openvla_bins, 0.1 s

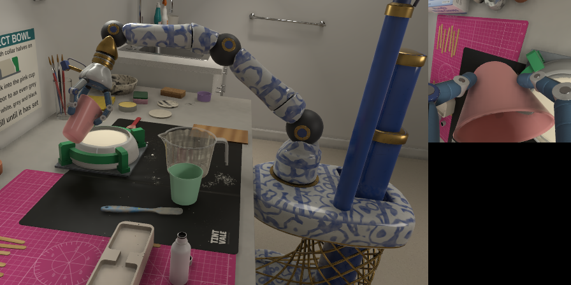R -364 -75 997, -32 94 -15, 27 24 93, 63, tips 0 -42 146, 32 16 145, -37 19 146. Base. Camera 549, 10 -91 -41

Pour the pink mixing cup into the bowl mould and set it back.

128 128 128 128 128 128 86 128 128 128 128 128 128 128 128 128 128 128 128
